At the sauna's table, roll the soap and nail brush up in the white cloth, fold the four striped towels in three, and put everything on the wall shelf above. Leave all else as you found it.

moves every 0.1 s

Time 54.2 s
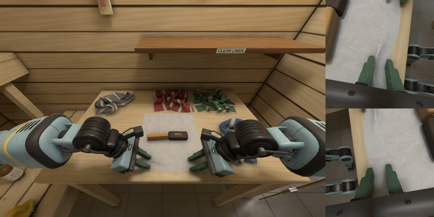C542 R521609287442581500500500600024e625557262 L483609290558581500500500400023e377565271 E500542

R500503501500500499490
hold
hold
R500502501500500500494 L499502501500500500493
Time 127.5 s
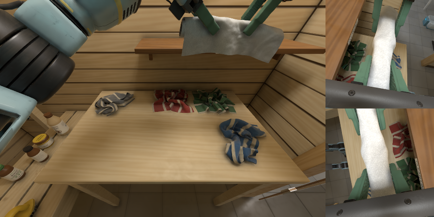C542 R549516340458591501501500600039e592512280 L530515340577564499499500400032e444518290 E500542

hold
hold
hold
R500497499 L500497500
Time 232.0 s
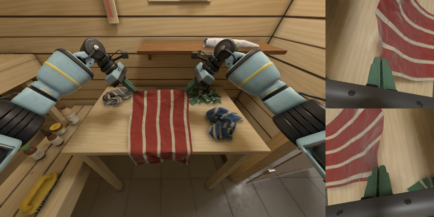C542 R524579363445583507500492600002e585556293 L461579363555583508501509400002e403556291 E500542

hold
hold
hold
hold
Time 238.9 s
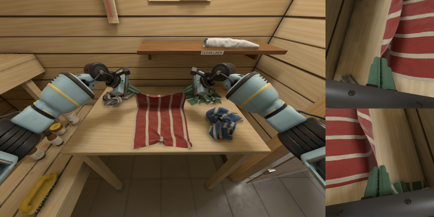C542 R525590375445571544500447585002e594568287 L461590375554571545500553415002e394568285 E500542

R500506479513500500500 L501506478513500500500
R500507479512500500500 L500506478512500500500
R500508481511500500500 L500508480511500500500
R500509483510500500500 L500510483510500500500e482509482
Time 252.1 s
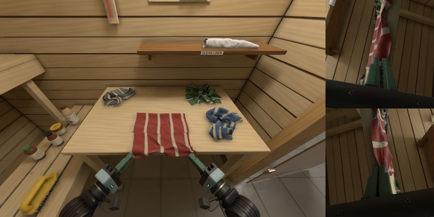C542 R524620302445507583500400509002e592621189 L462621301554506584500600493012e394618189 E500542

L500501497501500500540
L502501499501500500527
L509501501e513507498
L514500503e521511499
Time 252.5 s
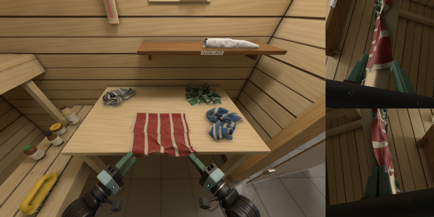C542 R524620302445507583500400509002e592621189 L465621301554506584500600494046e396619188 E500542

L511499502
R500500500
L500500500
hold
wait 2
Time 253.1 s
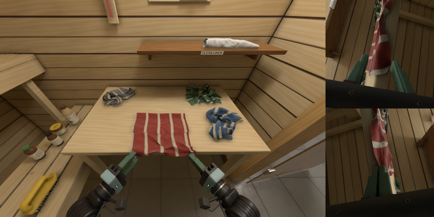C542 R524620302445507583500400508002e592621189 L467621302554506584500600494046e400621188 E500542

L500502501504500499500
L500504501507500499487
L499502501507500500500
L499498501505500500472
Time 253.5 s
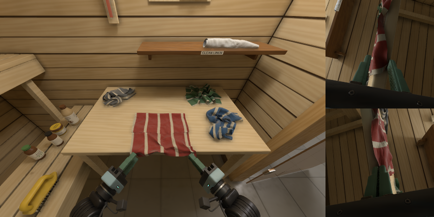C542 R524620302445507583500400509002e592621189 L467622302554499584500600501033e397620190 E500542

L499496501
L499496501
L499497500
hold
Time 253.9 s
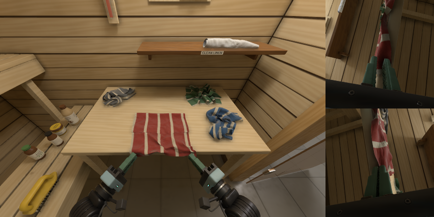C542 R524620302445507583500400509002e592621189 L466620302554497584501600503013e397620190 E500542

hold
hold
L500501499497500500510
L499502497493500500529
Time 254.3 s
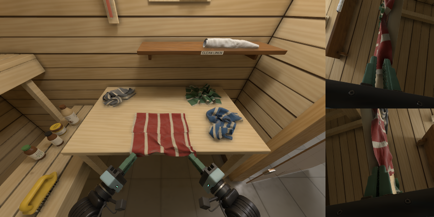C542 R524620302445507583500400509002e592621189 L466620302554500584501600500021e397620190 E500542

L499503496489500500500e513502490
L500504496486500500532e520505488
L501504497485500500500e522506491
L500504498485500501516e520507497
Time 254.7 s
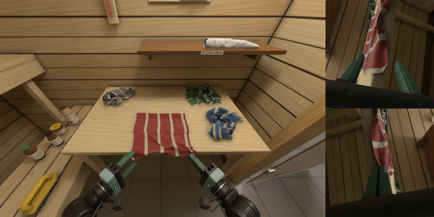C542 R524620302445507583500400508002e592621189 L466622300554517582501598480067e404622186 E500542

L500504500485500501500e518507502
L500503502485500500504e515508508
L500503506485500500500
L500503510485500500504
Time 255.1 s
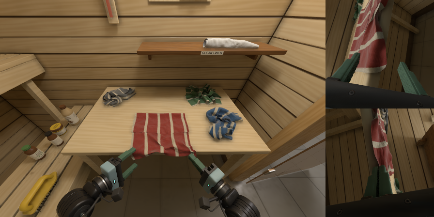C542 R524620302445507583500400509002e592621189 L466623302554535577500591458080e411625189 E500542

L500502511485500500500
L500503510485500500500
L500504507490500500500
L500505504495501500500
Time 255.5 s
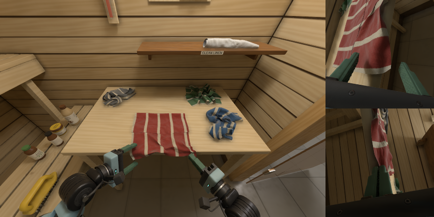C542 R524620302445507583500400509002e592621189 L466625306554548569500582443080e413628200 E500542

L500506502
L500506501500500500500
hold
hold
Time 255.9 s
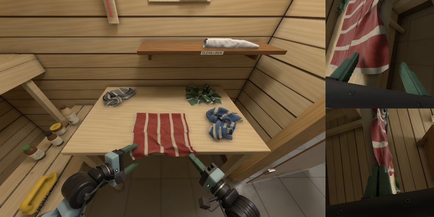C542 R524620302445507583500400509002e592621189 L466627306554548569500582443080e413628201 E500542

hold
L500501500
L500502500
L500503499
hold
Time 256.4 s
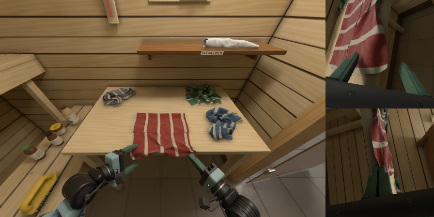C542 R524620302445507583500400509002e592621189 L466627306554548569500582443080e413628200 E500542

L500502500
L500502500
hold
hold
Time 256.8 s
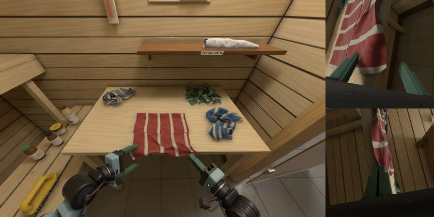C542 R524620302445507583500400508002e592621189 L466628306554548569500582443080e413628200 E500542

L500499501495500500490
L500496501491500501480e506504517
L500496501488500501500
L500499500487500501492
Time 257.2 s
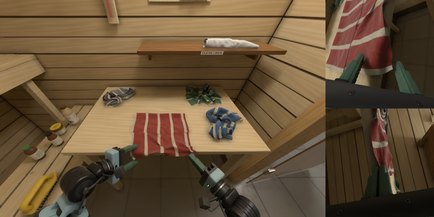C542 R524620302445507583500400508002e592621189 L466625307554555564500576435055e414629205 E500542

L500498502487500500500
L500499502487500500490
L500498502487500500490
L500500501488500501500
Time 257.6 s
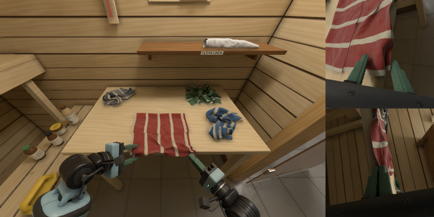C542 R524620302445507583500400508002e592621189 L466623307554564554501564423044e415630216 E500542

L500501501492500501500
hold
hold
R500500500501500500500 L500506499502500500512
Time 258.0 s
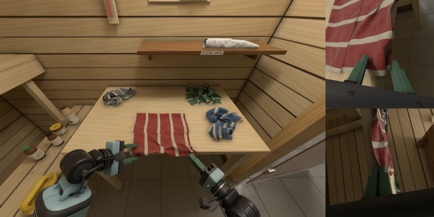C542 R524620302445507583500400508002e592621189 L466623307554566552500561421044e415630220 E500542

L500509498506500500522
R500499499501500500500 L500510496508501500500e501501475
Re496501496 L500508495508501500510e501500475
R500498498501500500500 L500507494507500500500
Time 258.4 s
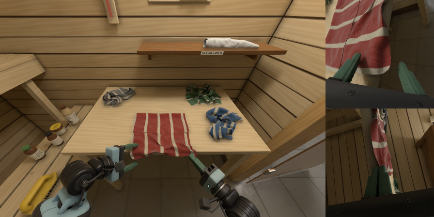C542 R524620302445506584500400507002e591621189 L466626306555560559500570429074e415630210 E500542

R500498496 L500506493507500500506
R500498495e497499493 L500507492506500500500
R500498494e495499491 L499506492506500500504
R499498493e496498491 L499506492506500500500
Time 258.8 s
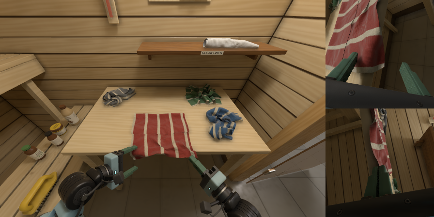C542 R524619300445506584500400507002e590621186 L466627303555553565500578437084e414629201 E500542

R499498492e498497491 L500505492507500500500
R500499491e498497490 L500506491507500501500
R500499491e498497490 L500506491507500501500
R500499494
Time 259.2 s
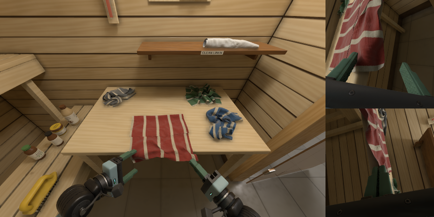C542 R524618296446506584500400507002e589619182 L466628299555545571500585447085e413626192 E500542

L500504498500500500500
hold
hold
hold
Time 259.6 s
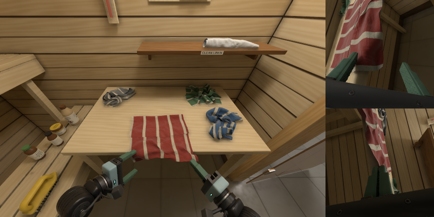C542 R524618296446506584500400507002e589619181 L466628299555544571500585447085e413626190 E500542

hold
hold
hold
hold
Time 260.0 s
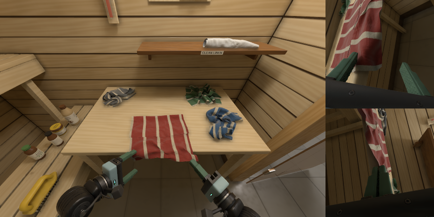C542 R524618296446506584500400507002e589619181 L466628299555544571500585447085e413626190 E500542

hold
L499501501505500501500
L498499502511499501500
L498498503514499500500
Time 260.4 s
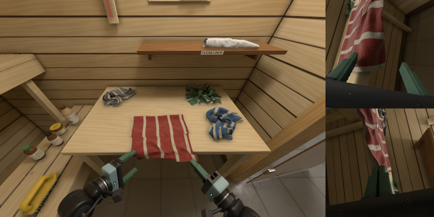C542 R524618296446506584500400507002e589619181 L465628300554539575500589454084e412625188 E500542

L499499502515500500500
L500500502516500500500
L500501502516500500500
L500502501515500500500
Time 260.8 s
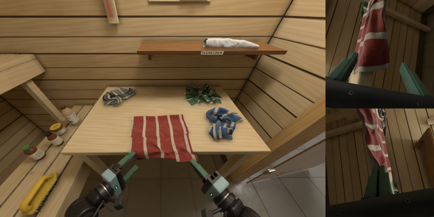C542 R524618296446506584500400507002e589619181 L465628301554518582500598479084e405622185 E500542

L499502501515500500500
L499501501516500500500
L499500501516500500496
L500500500515500500500
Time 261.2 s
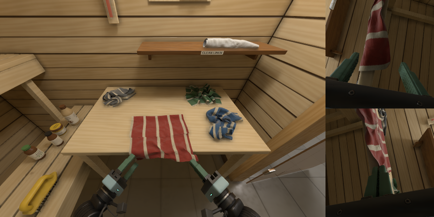C542 R524618296446506584500400507002e589619181 L465629301554499584499600502080e395619190 E500542

L500499500515500500495
L500499500515500500500e483496522
L500499499516500500496
L499499499516500500500
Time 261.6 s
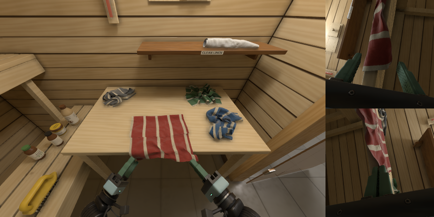C542 R524618296446506584500400507002e589619181 L465628300554479582499597525071e389617198 E500542

L500498499515500500495e494499521
L501498499515500500500e494499523
L500498499514500500500e496500522
L500499499509500500500
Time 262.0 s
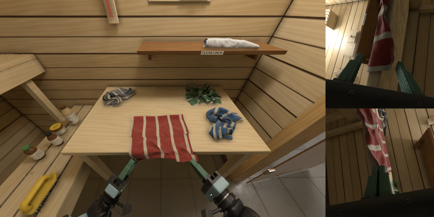C542 R524618296446506584500400507002e589619181 L465628300554463575499590545066e386617207 E500542

hold
hold
hold
L502501504505501500500e502501513
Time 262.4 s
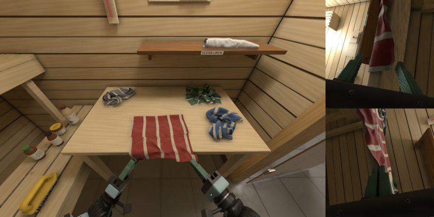C542 R524618296446506584500400507002e589619181 L465628300554461575499589546066e386618209 E500542

L504501507511501500500e504503525
L504500507513500499500e505503527
L503498503512500499484e504502523
L501495500511500500500
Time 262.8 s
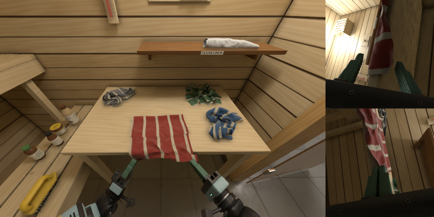C542 R524618296446506584500400507002e589619181 L467628302554449567500580560063e388619219 E500542

L501494497509500500462e501499511
L501497495505500500500
L500502495501500500464
L500503497498500500500
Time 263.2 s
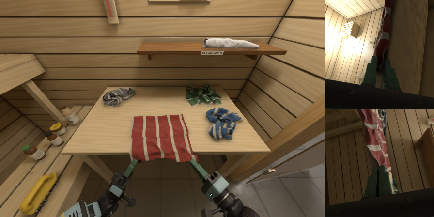C542 R524618296446506584500400507002e589619181 L467627301554444563500575567013e389619221 E500542

L500501499497500500500
hold
hold
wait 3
L499498499496500500500
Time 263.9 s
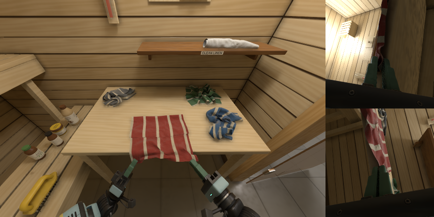C542 R524618296446506584500400507002e589619181 L467627300554446564500576565010e388618220 E500542

R500499501499500500500e494503499 L499495499492500500500
R499497503498500500500e489504499 L498492498488500500500
R499496504498500501500e488505500 L497490498485500500500
R499495505498500501500 L497490498483500500500
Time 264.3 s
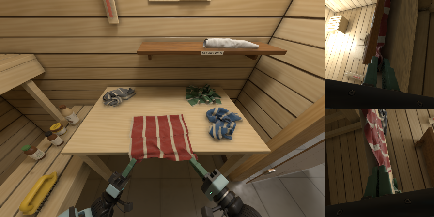C542 R524617297446507584500400509002e586620181 L466624300554457572500586551010e383615215 E500542

R500495505498500500500 L498490499482500501500
R500494506498500500500 L498489500483499500500
R500494506497500500500 L498490500483499500500
R499494507497500500500 L498490501483500500500
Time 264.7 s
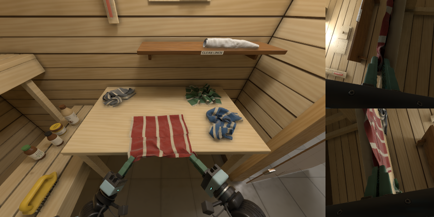C542 R523615299445510583500401512002e582623183 L465619300554478581500596526010e380612206 E500542

R499494507497500500500 L499489501484501500500
R499495507496500500500 L504487502489501499500e550522452
R500496506495500500500 L501491502492500499500e575527448
R501497505495500500500 L496498502492499500500e573521461
